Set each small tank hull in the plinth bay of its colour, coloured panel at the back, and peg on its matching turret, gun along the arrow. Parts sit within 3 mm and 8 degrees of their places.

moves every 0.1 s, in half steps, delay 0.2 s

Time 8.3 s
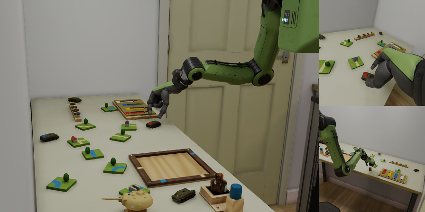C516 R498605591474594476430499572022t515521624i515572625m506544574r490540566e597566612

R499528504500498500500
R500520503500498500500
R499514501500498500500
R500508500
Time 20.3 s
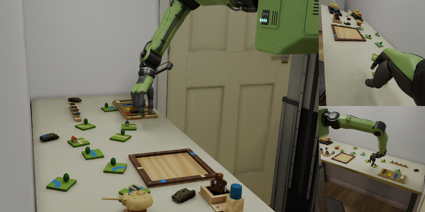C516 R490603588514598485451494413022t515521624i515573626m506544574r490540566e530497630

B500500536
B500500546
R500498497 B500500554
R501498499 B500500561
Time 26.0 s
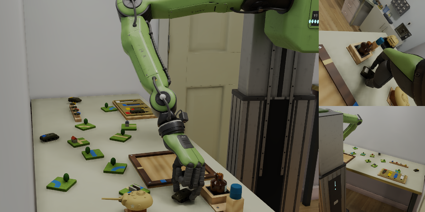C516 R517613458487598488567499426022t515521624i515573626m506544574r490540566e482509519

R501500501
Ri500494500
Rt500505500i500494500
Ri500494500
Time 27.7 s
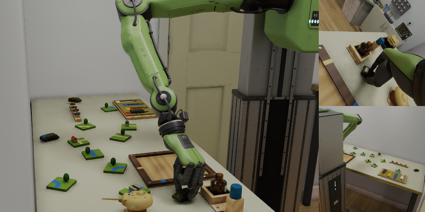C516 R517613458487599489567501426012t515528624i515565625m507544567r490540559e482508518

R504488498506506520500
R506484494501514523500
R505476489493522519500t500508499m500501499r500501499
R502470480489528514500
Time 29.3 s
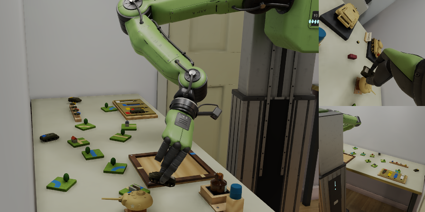C516 R502593437458590490499488401013t515528624i515565625m507545563r490543555e483514518

R450494472486536498500
R451494476489536497500
R453494480489536497500
R454494481490538496500
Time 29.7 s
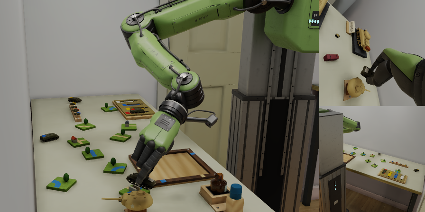C516 R491591431457590492472478406013t515528624i515565625m507545563r490543555e487526521

R457494484490538496500
R461496488491536495500
R463496492493536496500
R466498495494538494500
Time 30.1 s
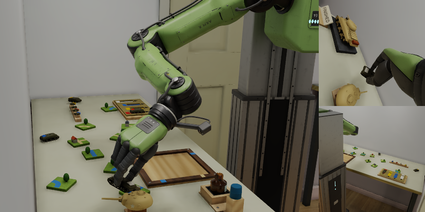C516 R482591428459591497447473419013t515528624i515565625m507545563r490543555e492536518

R467498497494538494500
R470498499496538493500
R472498501497536494500
R479500502497532494500
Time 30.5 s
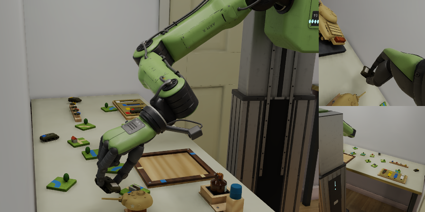C516 R475591427463593504426473438013t515528624i515565625m507545563r490543555e496542513

R483500503497528494500t500509498
R486500503498522496500
R490498502499514499500
R496498502500508500500
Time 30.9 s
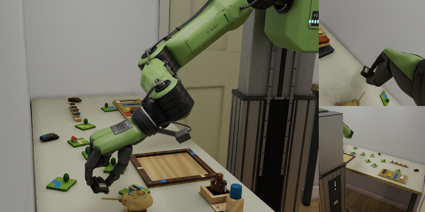C516 R470592427469595510412476459013t515528624i515565625m507545563r490543555e500546507

R499498501500504500500
hold
R500500500
hold
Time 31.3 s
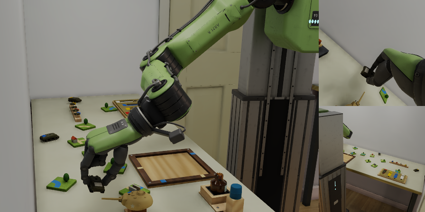C516 R469591427471595512409477465012t514528624i515565625m507545563r490543555e501546505

B498500498
B492500491
B483500482
B473501472
R499498507 B464501464
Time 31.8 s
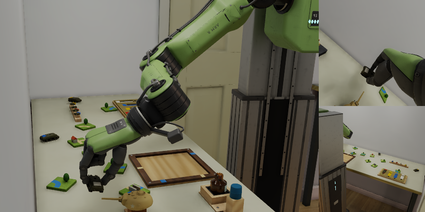C516 R467592429471595512409477466012t514528624i515565625m507545563r490543555e500546508

R499498507 B456502457
B449502449
R500498503 B443503442
B438503436
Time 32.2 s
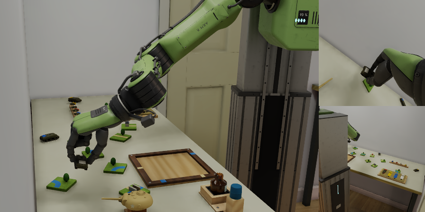C516 R454592460473595515406477476012t514528624i515565625m507545563r490543555e495546533

B434504431
B431504427
B430505426
B430505426
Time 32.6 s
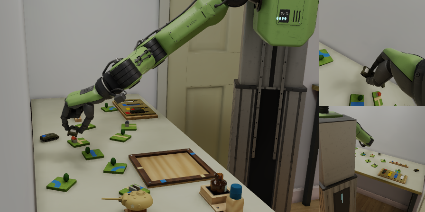C516 R439592516476595520403477494012t514528624i515565625m507545563r490543555e493546580

R501498501 B431505428
B433505431
B436504434
B441504439
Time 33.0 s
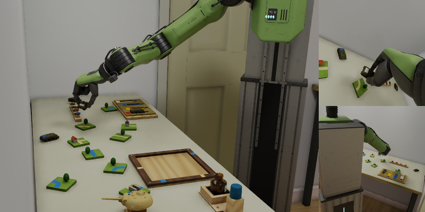C516 R435592584481595524404477516012t514528624i515565625m507545563r490543555e502546634

R503498497 B447503445
B454503452
R500500494 B461502460
B469502468
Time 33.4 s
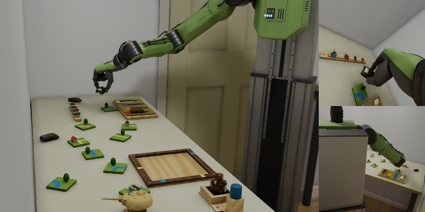C516 R443592641486595528409476534012t514528624i515565625m507545563r490543555e519546678

B478501479
R498500496 B487501489
hold
hold
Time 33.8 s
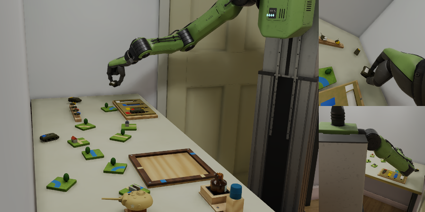C516 R453592670488595529413477543012t514528624i515565625m507545563r490543555e532546699

hold
hold
R501498501
Rt501510497i501492498
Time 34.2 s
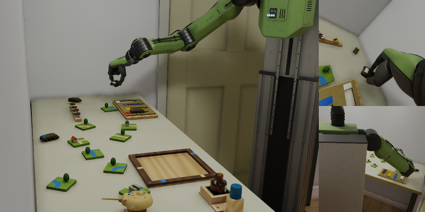C516 R453592670489595529413477543012t514528624i515565625m507545563r490543555e532546700

hold
hold
hold
R500500500497504500500
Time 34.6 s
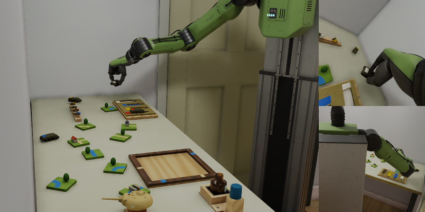C516 R453592671489595529413477543012t515528624i515565625m507545563r490543555e532546701

R501502499494510500500
R500504497493516502500
R500504497492522500500
R501506499490528499500
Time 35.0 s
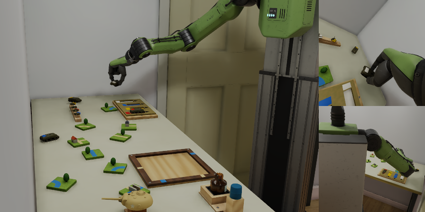C516 R453592671490596528415477547012t515528624i515566625m507545563r490543555e532547700

R503510497489530497500
R504510496489534497500
R507510496490536496500
R508510497491536495500
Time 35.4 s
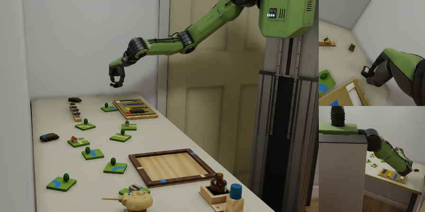C516 R454594671495597522425482563012t515528624i515566625m507545563r490543555e531549694

R510510495494534492500
R511512497495534490500
R513512495497532489500
R513512495497526489500
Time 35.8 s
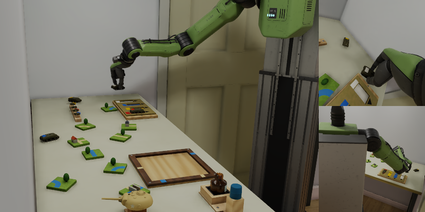C516 R456596669504599516444489582012t515528624i515566625m507545563r490543555e529550685

R511512497498522490500
R510510498498516493500
R506506500500510497500
R504504501500506497500t501508498
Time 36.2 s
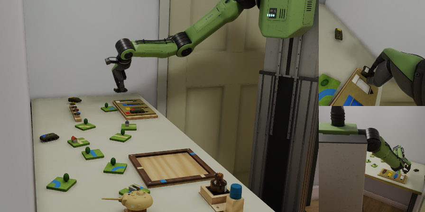C516 R458599668515598511461495592012t515528624i515566625m507545563r490543555e526549677

hold
R501500499500500500500
hold
hold
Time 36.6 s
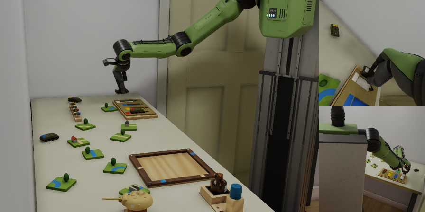C516 R459600668517598510466497594012t515528624i515565625m507545563r490543555e525549675

R508504500
R516512498501502501500
R524524495
R527530495500504503500
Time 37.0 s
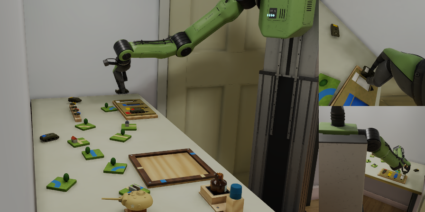C516 R460600668517598510466496594012t515528624i515565625m507545563r490543555e526550676

R521530498
R510524498
R504518498
R501514499
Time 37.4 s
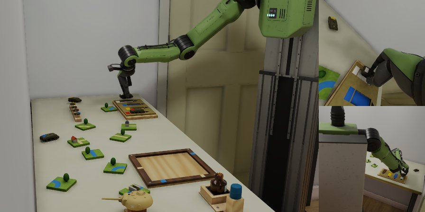C516 R465606667516598510468495595012t515528624i515565625m507545563r490543555e529553677

R500510500
R500506500500500500500
hold
R500502497
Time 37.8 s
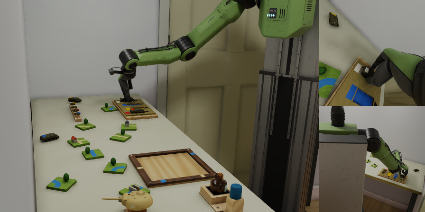C516 R465609667516598510468496595012t515528624i515565625m507545563r490543555e530554676

R500504497
R500504500500500500500
hold
hold
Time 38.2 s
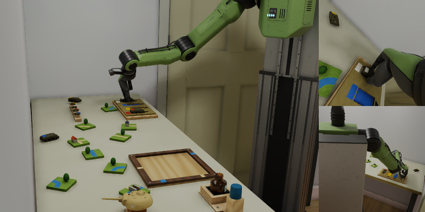C516 R465610667516598509468496595012t515528624i515565625m507545563r490543555e530554676

Rt501504499i501496499
Rt501500500i500500501
Rt500498500i500502500
Rt500497500i500502500
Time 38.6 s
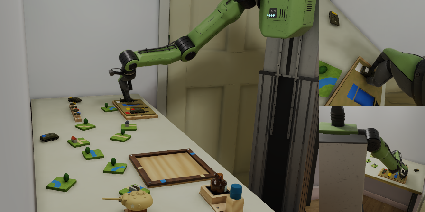C516 R465610667516598509468496595013t514528624i515566626m507545563r490543555e530554676

Rt500496500i500503499
Rt500494500i500505499m500499503r500499503
Rt501493501i500504500m500499506r500499505
Rt501493501r500499505
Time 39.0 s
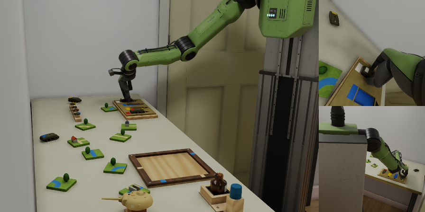C516 R465610667516598509468496595016t514526624i515569625m507545563r490543556e530554676

R500498500t501494501m500500506r500499506
R500492500m499500505r500499505
R499484499501500501500m499499505r500499504
R499476499502500504500t500501500m500500502
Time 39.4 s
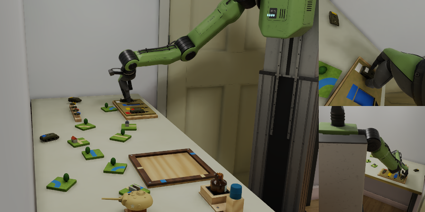C516 R465610667516598509468496595024t515519624i515573626m507544570r490541562e530554676

R497474497500500508500t500503500m500500502r500500501
R491476495498500517500r500500501
R486474492495500526500
R480472489492500531500t500501500
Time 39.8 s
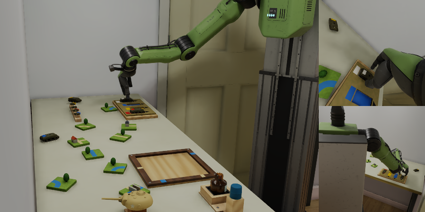C516 R464605667511599510468494595024t515520625i515573626m506544574r490540565e530553677

R477476489490498534500
R481486488488498533500
R486500489487498529500
R491510492486498523500
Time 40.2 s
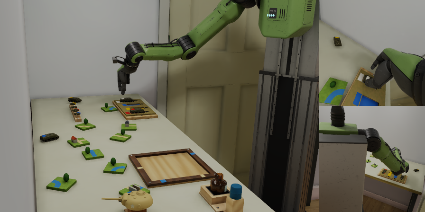C516 R459600664488599504469492595022t515521625i515573626m506543574r490540566e531554683

R496514496489498517500
R497512497492498512500
R499508499496500507500
R501504499497500503500
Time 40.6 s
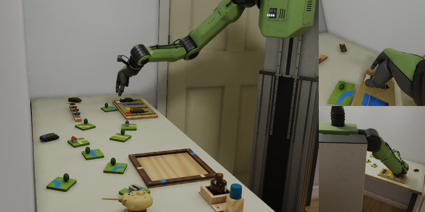C516 R457602663472596496469495595022t515521625i515573626m506543574r490540566e534555688

R501502499
hold
hold
B504500497
B514500489
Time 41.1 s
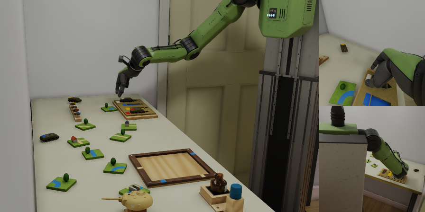C516 R457603662470595494469496595022t515521625i515573626m506543574r490540566e535555690

B529499476
R496502496 B543498459
B553497449
R497504500 B559496446
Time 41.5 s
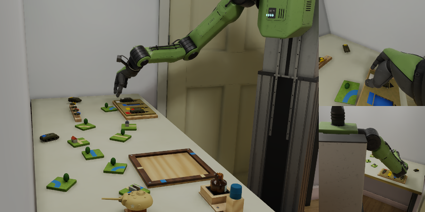C516 R454602660470595494470496595022t515521625i515573626m506543574r490540566e532555686

B561495445
R501500501 B558495448
B550496457
B538497468
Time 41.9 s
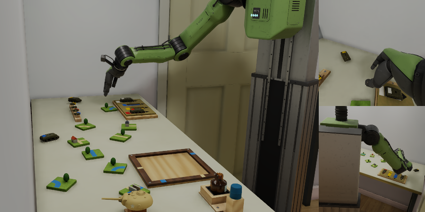C516 R440603667470595499483496598022t515521625i515573626m506543574r490540566e522555682

B525497480
B512497493
R503496500 B512498510
B525498526
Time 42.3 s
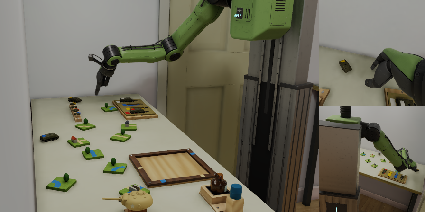C516 R431603673470595502493496600022t515521625i515573626m506543574r490540566e515555680

R497500494 B540499539
B549500548
R494502492 B548500548
B540500539
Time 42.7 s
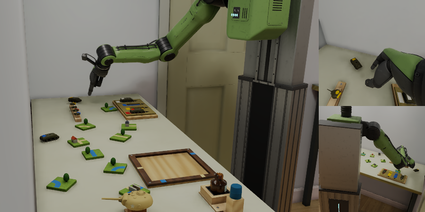C516 R422602659469595500488497599022t515521625i515573626m506543574r490540566e504555669

B523499527
R507496507 B508499517
R504498507 B500499517
B499499526
